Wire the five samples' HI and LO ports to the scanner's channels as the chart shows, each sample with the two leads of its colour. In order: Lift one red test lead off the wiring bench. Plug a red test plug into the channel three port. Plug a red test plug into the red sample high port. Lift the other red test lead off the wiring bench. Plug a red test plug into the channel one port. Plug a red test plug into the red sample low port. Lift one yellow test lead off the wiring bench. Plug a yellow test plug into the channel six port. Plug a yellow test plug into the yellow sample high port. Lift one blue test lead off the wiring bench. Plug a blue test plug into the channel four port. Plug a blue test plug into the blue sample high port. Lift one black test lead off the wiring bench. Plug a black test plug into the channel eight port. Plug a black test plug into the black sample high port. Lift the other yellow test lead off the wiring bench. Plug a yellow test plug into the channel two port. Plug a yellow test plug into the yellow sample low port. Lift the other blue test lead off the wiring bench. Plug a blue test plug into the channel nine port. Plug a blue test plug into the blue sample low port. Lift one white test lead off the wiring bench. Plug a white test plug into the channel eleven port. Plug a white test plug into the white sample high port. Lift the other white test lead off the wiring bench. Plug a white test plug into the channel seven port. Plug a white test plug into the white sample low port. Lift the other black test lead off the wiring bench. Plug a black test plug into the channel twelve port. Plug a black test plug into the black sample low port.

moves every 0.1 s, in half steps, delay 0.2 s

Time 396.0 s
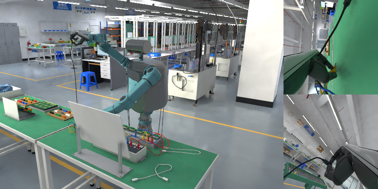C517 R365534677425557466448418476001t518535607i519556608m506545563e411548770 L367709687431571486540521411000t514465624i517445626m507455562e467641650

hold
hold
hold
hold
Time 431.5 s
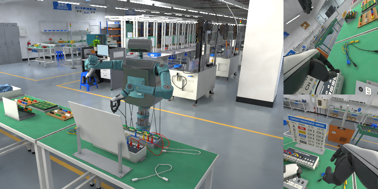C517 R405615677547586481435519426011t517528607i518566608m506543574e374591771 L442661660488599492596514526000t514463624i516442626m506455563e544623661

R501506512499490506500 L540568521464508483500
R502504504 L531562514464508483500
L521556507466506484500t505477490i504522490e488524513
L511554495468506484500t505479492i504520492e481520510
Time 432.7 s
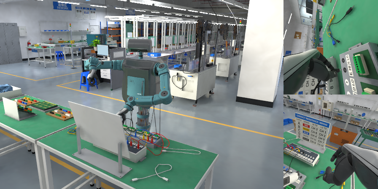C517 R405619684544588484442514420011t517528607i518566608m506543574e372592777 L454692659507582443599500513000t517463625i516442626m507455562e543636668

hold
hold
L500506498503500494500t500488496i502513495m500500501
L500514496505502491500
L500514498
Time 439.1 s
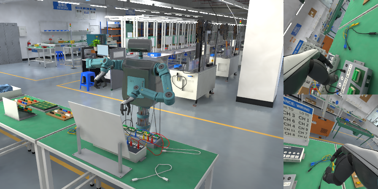C517 R415626688521597486409514460011t517528607i518566608m506543574e381586761 L463673674501596471584515553015t515474625i515432626m507456574e550639670

R485544522509520507500e502498496 L497466492516472520500
R481548524509520507500e502492498 L493470489518474518500
R477552523509520507500e502494498 L492470485518474518500
R475554523507520507500e502494498 L488470482516472520500
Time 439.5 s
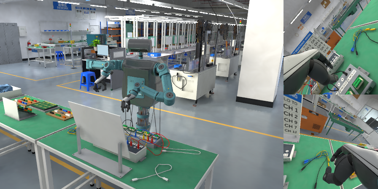C517 R412633692515598488404511473011t517528607i518566608m506543574e381587759 L463666673493598480570519568015t515474625i515432626m507456574e550640671

R473552523507520507500e502504496 L484472480516472520500
R473550521507520507500e500516496 L483474478516472520500
R475548519509520507500e503520492 L483476478516472520500
R480542516509520507500e508510487 L483478478516472520500
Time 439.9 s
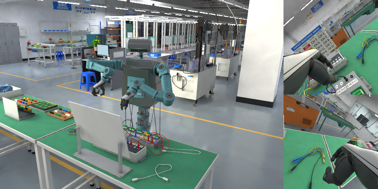C517 R407644697508599492401507488011t517528607i518566608m506543574e381586759 L460660670482598490553518583015t515474625i515432626m507456574e548641672

R482534512507520507500e512496483 L481480477518472520500
R489522507507516507500e514488482 L482484480518472520500
R494512503505512505500e514486484 L484486482516472520500
R498504502504508502500 L488490484516472520500
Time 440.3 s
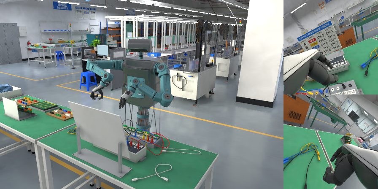C517 R402653700502600497400502502011t517528607i518566608m506543574e383588757 L456655666469595498532513594015t515474625i515432626m507456574e544643673

L490492487516474520500
R500500500500500500500 L493496491514478516500
L497498496511482511500
L500500498505490507500
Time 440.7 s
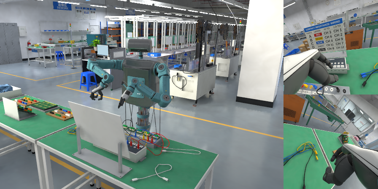C517 R401655701500600500400500509011t517528607i518566608m506543574e385587755 L452653662454589502509503600015t515474625i515432626m507456574e541646676

L500500500
hold
hold
hold
B502500497
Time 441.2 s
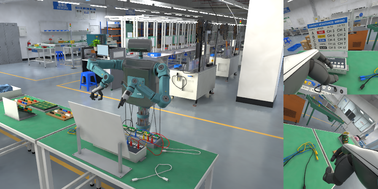C517 R401655701500600500400500508011t517528607i518566608m506543574e385587755 L452653662450587502503500600015t515474625i515432626m507456574e540647677

B511501485
B525503468
B538504452
B546504442
B546504441
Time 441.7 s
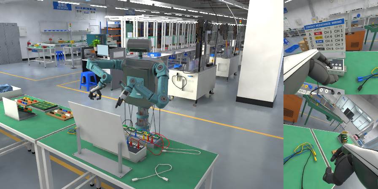C517 R396654702500600499401500513011t517528607i518566608m506543574e381587756 L445652661450586504508500600015t515474625i515432626m507456574e533647671

B541504448
B530503461
B515502479
hold
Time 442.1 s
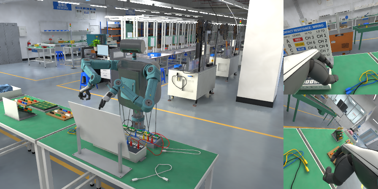C517 R373655704500600500405500530011t517528607i518566608m506543574e369587760 L415653654452587513524500597015t515474625i515432626m507456574e504647650

hold
hold
hold
hold
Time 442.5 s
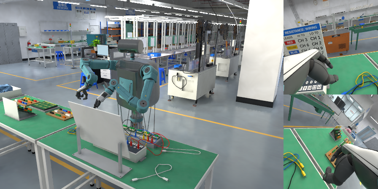C517 R370655705500600500406500533011t517528607i518566608m506543574e367587761 L409652655452587514528500596015t515474625i515432626m507456574e498647647

hold
R502504500 L502502500
R500532500 L500520500
R498566500 L498540500
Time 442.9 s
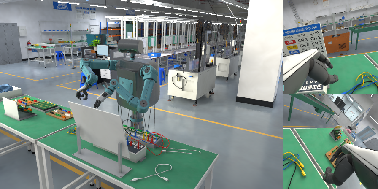C517 R370655705500600500406500533011t517528607i518566608m506543574e367587761 L409652654452587514528500596015t515474625i515432626m507456574e498647647

R498592500 L500556500
R500606500e508558483 L500564500
R500612500e513562479 L500568500
R498612500e514564482 L500568500
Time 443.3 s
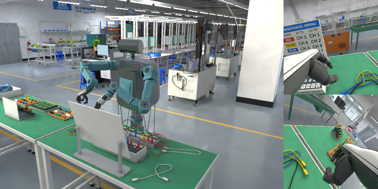C517 R369667705500600500406500533011t517528607i518566608m506543574e367594759 L409660654452587514528500596015t515474625i515432626m507456574e501650648

R498614500e518568482 L500568500
R498610500e522566483 L500566500
R500588500500500502500 L500568500
R500562500 L500568500
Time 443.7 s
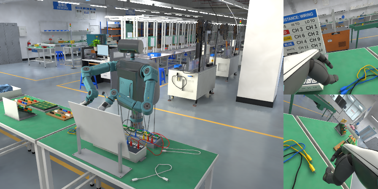C517 R369691705500600500406500533011t517528607i518566608m506543574e371607755 L409674654452587514528500596015t515474625i515432626m507456574e506653651

R500534500 L500566500e512510514
L500564500e511508511
R500500500 L500554498e507508511
L500540500e505508511
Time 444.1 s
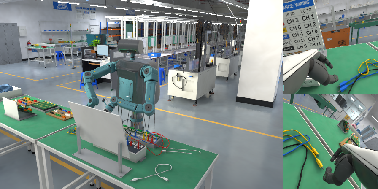C517 R369705705500600501406500533011t517528607i518566608m506543574e374617753 L409688654452587514528500596015t515474625i515432626m507456574e510656655

L500520500e501504506
L500506500e502500502
hold
hold
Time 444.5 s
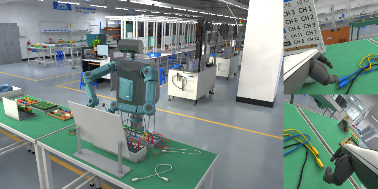C517 R369705705500600500406500533011t517528607i518566608m506543574e374617753 L409697654452587514528500596015t515474625i515432626m507456574e511657657

hold
hold
hold
R502500500
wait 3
R496522485498508500500e515530494
R493542477498514500500e530550486
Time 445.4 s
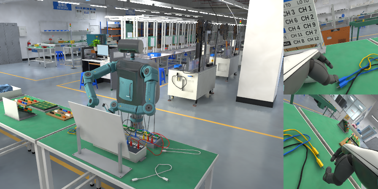C517 R369705705500600500406500533011t517528607i518566608m506543574e374617753 L409697654452587514528500596015t515474625i515432626m507456574e511657657

R494544483500510500500
R497532494
R500524500
R500516500
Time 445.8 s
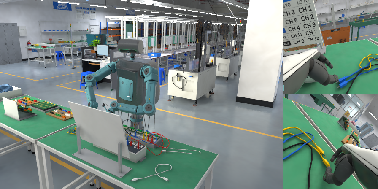C517 R368712702500600500408500539011t517528607i518566608m506543574e379624751 L409697654452587514528500596015t515474625i515432626m507456574e511657657

R500508498
hold
hold
hold
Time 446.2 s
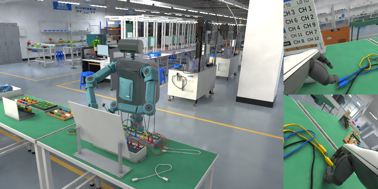C517 R368715701500600500408500539011t517528607i518566608m506543574e381626750 L409697654452587514528500596015t515474625i515432626m507456574e511657657

L497508508t500505500i500496500
L492516515t500509500i500491500
L490520519i500492500
L490520519
L490520519
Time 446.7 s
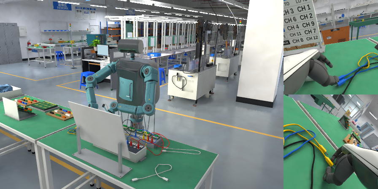C517 R368715701500600500408500539011t517528607i518566608m506543574e381626750 L408699656452587514528500596021t515478625i515428626m507456575e510658658

L490520519
L490520519
L490518517
L495514509
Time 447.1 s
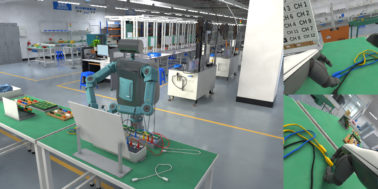C517 R368715701500600500408500539011t517528607i518566608m506543574e381626750 L405703660452587514528500596028t515482625i515423626m507456575e508660662

L498508504
L500510500
L500516500
L500518500e498502500
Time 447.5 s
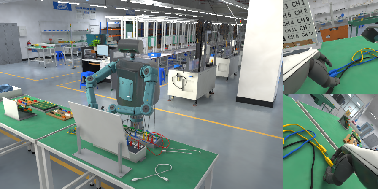C517 R368715701500600500408500539011t517528607i518566608m506543574e381626750 L404706662452587514528500596028t515482625i515423626m507456575e506661664

L500518500e498502500
L500516498e500500502
L500510500e500500504
L500506500e500500502
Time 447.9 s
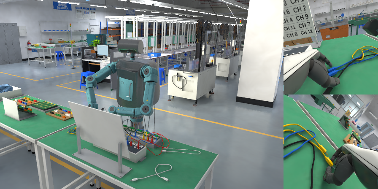C517 R368715701500600500408500539011t517528607i518566608m506543574e381626750 L404709662452587514528500596028t515482625i515423626m507456575e506662664

Le500502500
hold
Lt500501500
hold
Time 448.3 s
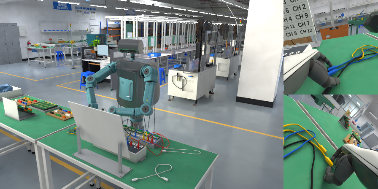C517 R368715701500600500408500539011t517528607i518566608m506543574e381626750 L404711662452587514528500596028t515482625i515423626m507456575e506662665

Lt500494500i500506500
L500500498
L498500496i500506500
L499500494t500495500i500506500
L498500496t500495500i500506500
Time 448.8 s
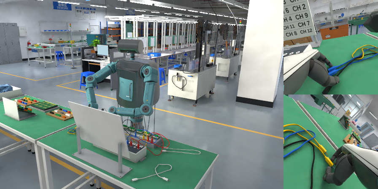C517 R368715701500600500408500539011t517528607i518566608m506543574e381626750 L404711662452587514528500596021t515478625i515428626m507456575e506662665

L498500496t500495500i500506500
L498500496t499495500i500506500
L498500496t499494500i500506500
L498500496t500494499i500501499
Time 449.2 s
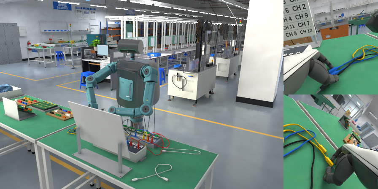C517 R368715701500600500408500539011t517528607i518566608m506543574e381626750 L404711661452587514528500596014t516474625i515434626m507456575e506662664

Li501506499
Lt501490497i502511497m500500498
Lt500487496i502515496m500500497
Lt501487497m500500497
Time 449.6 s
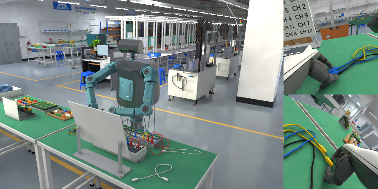C517 R368715701500600500408500539011t517528607i518566608m506543574e381626750 L404711660452587514528500596011t515472625i515435626m507456575e506661664

Lm500500497
Lm500500497
L500502500m500500497
Lt500492498i501509498m500500497
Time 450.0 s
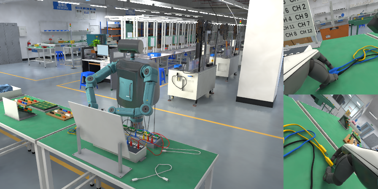C517 R368715701500600500408500539011t517528607i518566608m506543574e381626750 L404710660452587514528500596010t515471625i515437626m507456571e506661664

Lm500500497
Lt500491498i501510498
Lt501490498i502512497m500500498
Lt500488497i502513496
Lt500487497i502514496m500500498
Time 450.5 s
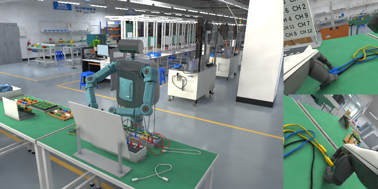C517 R368715701500600500408500539011t517528607i518566608m506543574e381626750 L404710660452587514528500596010t515471625i515437626m507456567e506661664

Lt500486496m500500498
Lm500499498
Lt500490498i501510497m499500500
Lm499500501
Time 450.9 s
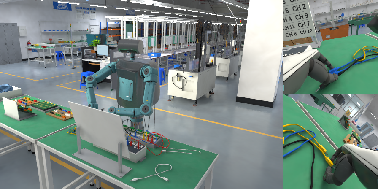C517 R368715701500600500408500539011t517528607i518566608m506543574e381626750 L404710660452587514528500596010t515471625i515438626m507456564e506661664

Lm500501502
Lt501489497i502511497
hold
Lt500490497i501510497
Li501510497m500500501
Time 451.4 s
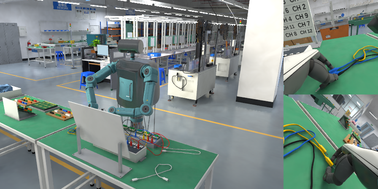C517 R368715701500600500408500539011t517528607i518566608m506543574e381626750 L404710660452587514528500596010t515472625i515438626m506456565e506661664

Lt500490498
Lt500489498i502511497
Lt500488497i502512496m500500499
Lt500487496i502513496m500499498
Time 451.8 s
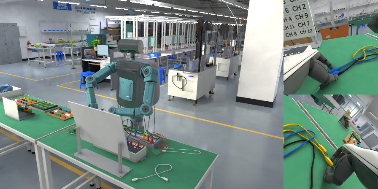C517 R368715701500600500408500539011t517528607i518566608m506543574e381626750 L404710660452587514528500596010t515471625i515438626m507456566e506661664

Lt500490497i501510497
Lt500490498m499500500
Lm500501501
Lm500501502
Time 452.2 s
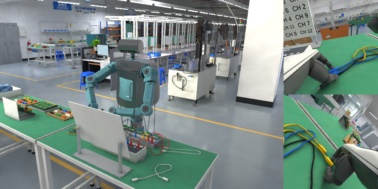C517 R368715701500600500408500539011t517528607i518566608m506543574e381626750 L404710660452587514528500596010t515471625i515438626m507455565e506661664

hold
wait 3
Rt500504499i500495500
hold
Ri500495500
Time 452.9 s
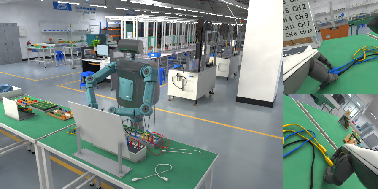C517 R368715701500600500408500539011t517528607i518566608m506543574e381626750 L404710660452587514528500596010t515472625i515438626m507456567e506661664

Rt501502500i501495500
Rt500502500i500495500
Rt500502500i501495500
Rt500503498i501495497
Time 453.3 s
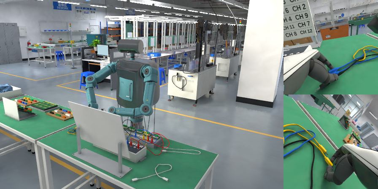C517 R368715701500600500408500539004t517532606i518560608m506543574e381626750 L404710660452587514528500596010t515472625i515438626m507456567e506661664

Rt501510494i502489493m500500497
Rt502517490i503484488
Ri503486491m500500497
R500500500t503518490i504484490m500500497
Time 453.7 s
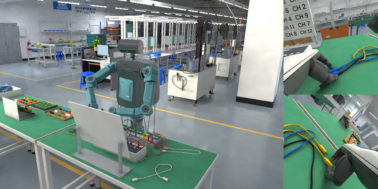C517 R368715701500600500408500539001t517534606i519556607m506543573e380626750 L404710660452587514528500596010t515472625i515438626m507456567e506661664

R500494500i503483490m500500497
R500486500m500500497
R500476500t502518489m500500497
R500462500
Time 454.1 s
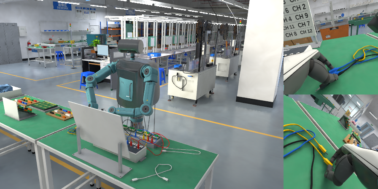C517 R368715701500600500408500539001t518534606i519556607m506544569e380626750 L404710660452587514528500596010t515472625i515438626m507456567e506661664

R498442498m500500497
R501424494500496500500e475450505
R501406488500486504500e473436503
R502396482501476508500m500501498e475430507
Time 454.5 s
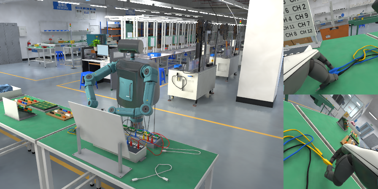C517 R368707701500600500408500539000t517535606i519556608m507544566e377621752 L404710660452587514528500596010t515472625i515438626m507456567e506661664

R503394476501470510500e481432504
R503394472499468512500e485432504
R504394468499466512500e490432503
R504396466499466510500e494432501
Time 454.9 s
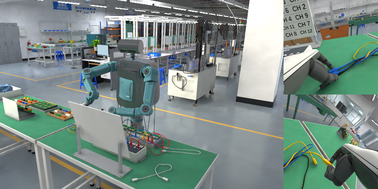C517 R369686698495600499403495525001t517535606i519556608m507544563e372607753 L404710660452587514528500596010t515472625i515438626m507456567e506661664

R502396464499468510500e495434505
R503396462499470510500e500438504
R503396462499470512500e503434504
R505398462499468512500
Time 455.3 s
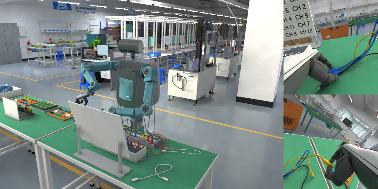C517 R369663691487599495401487501001t517535606i519556608m507545563e370593754 L404710660452587514528500596010t515472625i515438626m507456567e506661664

R505396462499468512500
R503396462499468510500
R503396462497466510500e508440517 Lt501489497i502511497
R502398464497466512500 Lt501488497i502512497m500499499
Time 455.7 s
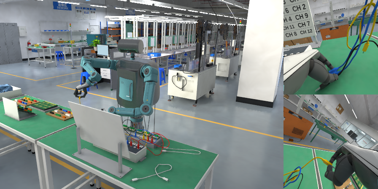C517 R370644684481598491404480481000t517535606i519556608m507545563e371580755 L404710660452587514528500596009t515471625i515438626m507456567e506661664

R504400468499464512500 Lt501487496i502513496m500499498
R503404472499464512500 Lt501486496i502514496
R501412476497464512500 Lt500487496i501513496m500500498
R500420482497470512500e502466531 Lt500491498i501509498m500500499
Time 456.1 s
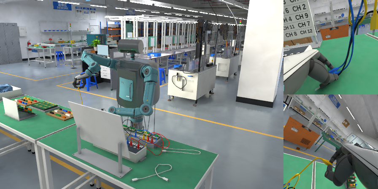C517 R370620675475596484415471456000t517535606i519556608m507545563e372569759 L404710660452587514528500596009t516471625i516438626m507456566e506661664

R499430488497482506500 Lm500500501
R501440494495494505500 Lm500500502
R502448498486498514500 Lt500490498i502510497
R502450502479500524500 Lt500489497i502511496
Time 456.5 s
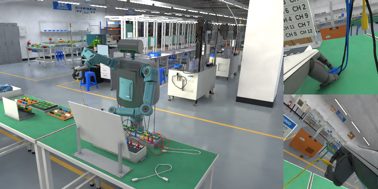C517 R371603671472593478428464440000t517535606i519556608m507545563e373562765 L404710660452586514528500596009t516471625i515438626m507455564e506661664

R503452504475500527500 Lt500488497i502512496m500500499
R503452504474502529500e505484509 Lt500487496i502512496
R502450502474500529500e507484507 Lt499487496i502512496m500500498
R502446502475500527500e507486507 Lt497488497i501511497
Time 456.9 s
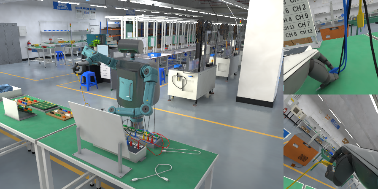C517 R371592670459585466435447445000t516535606i518556609m507545563e374559767 L404710660452586514528500596007t518470625i516440625m507455566e506661664

R502446502477500525500t505518489i504483487e505488507 L502512500498498498500m500500498
R502446502479500524500e506488503 Lt495493498
R502446502484500518500e508486503
R502450502488502513500 Lt496499500i500503499m500500501
